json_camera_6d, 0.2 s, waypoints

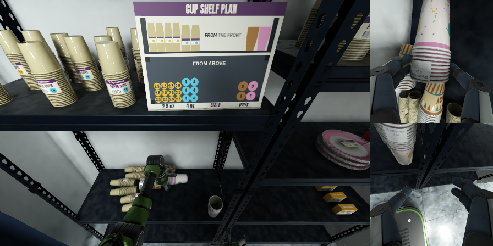R 218 546 670, 32 22 92, 94 -19 -28, 81, tips 0 -50 145, 12 48 147, -12 48 147. L -105 370 922, 22 44 87, 7 88 -46, 70, tips 0 42 145, 12 -45 147, -12 -45 147. Base. Head 0 38. Camera 1517, 0 -79 -62
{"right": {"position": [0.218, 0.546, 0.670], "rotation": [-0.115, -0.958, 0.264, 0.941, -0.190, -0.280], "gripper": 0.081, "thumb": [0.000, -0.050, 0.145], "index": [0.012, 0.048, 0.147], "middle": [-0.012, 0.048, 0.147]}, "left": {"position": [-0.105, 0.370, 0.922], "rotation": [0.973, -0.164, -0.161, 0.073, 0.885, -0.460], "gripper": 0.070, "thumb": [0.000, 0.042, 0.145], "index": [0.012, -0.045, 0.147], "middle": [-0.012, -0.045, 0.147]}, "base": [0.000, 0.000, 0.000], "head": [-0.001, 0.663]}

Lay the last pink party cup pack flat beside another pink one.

{"right": {"position": [0.218, 0.546, 0.670], "rotation": [-0.115, -0.958, 0.263, 0.941, -0.190, -0.280], "gripper": 0.081, "thumb": [0.000, -0.049, 0.145], "index": [0.012, 0.048, 0.147], "middle": [-0.012, 0.048, 0.147]}, "left": {"position": [-0.080, 0.371, 0.919], "rotation": [0.968, -0.252, 0.008, 0.216, 0.811, -0.544], "gripper": 0.055, "thumb": [0.000, 0.026, 0.143], "index": [0.012, -0.031, 0.146], "middle": [-0.012, -0.031, 0.146]}, "base": [0.000, 0.000, 0.000], "head": [-0.001, 0.664]}
